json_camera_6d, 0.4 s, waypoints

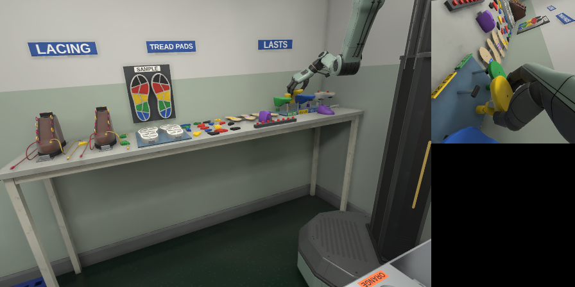R 554 -356 1480, -8 66 75, -97 11 -20, 43, tips 18 26 148, 31 87 149, 8 89 149, -14 51 67. Base. Camera 1111, -7 -95 -31
{"arm": {"position": [0.554, -0.356, 1.480], "rotation": [0.217, 0.745, -0.631, -0.973, 0.112, -0.202], "gripper": 0.043, "thumb": [0.018, 0.026, 0.148], "index": [0.031, 0.087, 0.149], "middle": [0.008, 0.089, 0.149], "ring": [-0.014, 0.051, 0.067]}, "base": [0.000, 0.000, 0.000]}

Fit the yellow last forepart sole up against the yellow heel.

{"arm": {"position": [0.558, -0.356, 1.485], "rotation": [0.238, 0.718, -0.654, -0.967, 0.108, -0.233], "gripper": 0.027, "thumb": [0.021, 0.055, 0.140], "index": [0.029, 0.073, 0.146], "middle": [0.008, 0.072, 0.144], "ring": [-0.014, 0.051, 0.067]}, "base": [0.000, 0.000, 0.000]}
